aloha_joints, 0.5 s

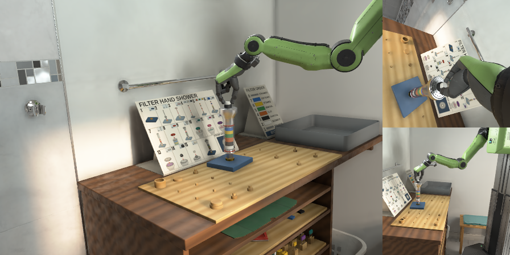R joints 30 8 76 -67 -14, 654 -261 257, 3 -27 -96, 99 12 0, 8, tips 15 30 125, 16 62 125, 6 44 64, -10 42 57. Torso joints 929. Base. Camera 414 963 427, 29 -93 -21, -96 -29 -6
[0.530, 0.148, 1.324, -1.175, -0.245, 0.08, 0.015, 0.030, 0.125, 0.016, 0.062, 0.125, 0.006, 0.044, 0.064, -0.010, 0.042, 0.057, 0.929, 0.000, 0.000, 0.000]

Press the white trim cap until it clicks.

[0.532, 0.148, 1.324, -1.176, -0.245, 0.19, 0.015, 0.023, 0.125, 0.016, 0.068, 0.125, 0.006, 0.045, 0.068, -0.010, 0.041, 0.061, 0.929, 0.000, 0.000, 0.000]
